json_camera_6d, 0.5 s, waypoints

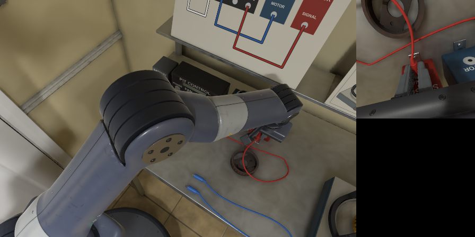R 252 48 703, 14 36 92, -83 -47 30, 11. Base. Camera 671, -1 -54 -84
{"arm": {"position": [0.252, 0.048, 0.703], "rotation": [-0.546, 0.805, -0.232, -0.827, -0.473, 0.305], "gripper": 0.011}, "base": [0.000, 0.000, 0.000]}

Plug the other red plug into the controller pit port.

{"arm": {"position": [0.251, 0.049, 0.703], "rotation": [-0.546, 0.802, -0.240, -0.827, -0.471, 0.308], "gripper": 0.026}, "base": [0.000, 0.000, 0.000]}
